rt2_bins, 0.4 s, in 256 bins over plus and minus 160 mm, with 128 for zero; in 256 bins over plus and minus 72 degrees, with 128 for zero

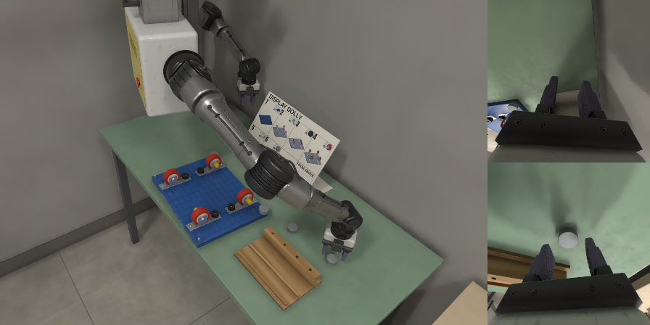R 405 -629 54, 0 0 -100, 74 -68 0, 53. L 420 210 149, 0 0 -100, 98 -17 0, 36. Base. Camera -208 -1216 1052, 31 71 -63, 93 -36 6

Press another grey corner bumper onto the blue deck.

0 128 128 124 128 128 128 111 128 128 128 128 128 128 157 128 128 128
